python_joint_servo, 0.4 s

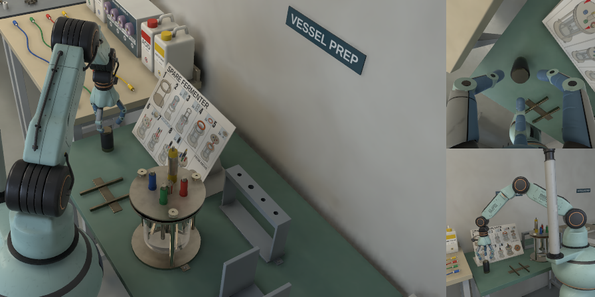R joints -53 48 84 -4 45 131, 343 471 902, -1 2 -100, 25 -97 -2, 64, tips 0 -40 146, 35 20 147, -34 20 147. Torso joints 314. Base. Camera -193 -899 2036, 46 61 -65, 83 -55 8
arm.servo_j([-0.921, 0.839, 1.463, -0.069, 0.783, 2.283])
arm.gripper.move(0.064)
arm.move_thumb(0.000, -0.040, 0.146)
arm.move_index(0.035, 0.020, 0.147)
arm.move_middle(-0.034, 0.020, 0.147)
torso.move(0.314)
base.move(0.000, 0.000, 0.000)

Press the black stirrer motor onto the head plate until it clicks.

arm.servo_j([-0.917, 0.908, 1.453, -0.073, 0.724, 2.285])
arm.move_thumb(0.000, -0.040, 0.147)
arm.move_index(0.034, 0.020, 0.146)
arm.move_middle(-0.035, 0.020, 0.147)
